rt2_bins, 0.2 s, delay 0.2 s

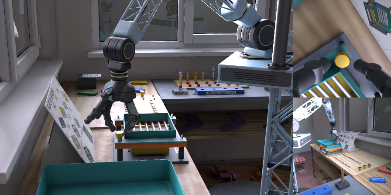R 413 657 139, 1 0 -100, 99 -14 1, 40, tips 0 -33 175, 30 122 160, 0 31 178, -30 124 157. Base. Camera -197 1828 627, 38 -88 -28, -92 -40 0

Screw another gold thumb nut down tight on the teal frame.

0 139 97 129 128 128 128 189 128 128 128 128 128 128 128 128 128 128 128 128 128 128 128
